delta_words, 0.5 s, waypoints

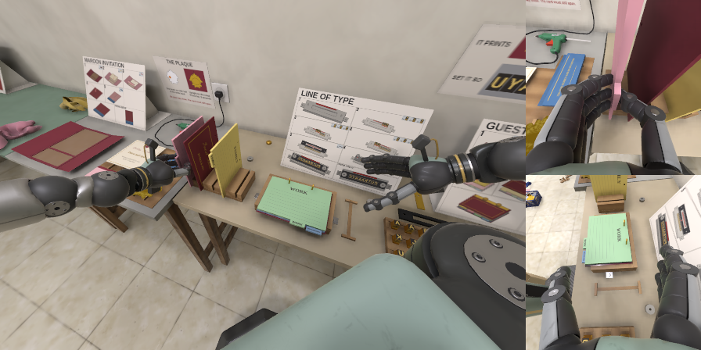R 276 359 311, -74 61 28, 36 0 93, 126, tips 0 -75 145, 23 74 147, 0 74 147, -23 74 147. L -258 416 443, 32 47 82, 93 1 -37, 0, tips 0 10 144, 23 -8 146, 0 -8 146, -23 -8 147. Base. Head -26 46. Camera 534, 0 72 69, 100 0 0

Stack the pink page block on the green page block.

R right 0 tipaway 0 L left 1 up 50 tipaway 0 close 1t500476485i500513494m500513494r500516493 B500500500 E501500
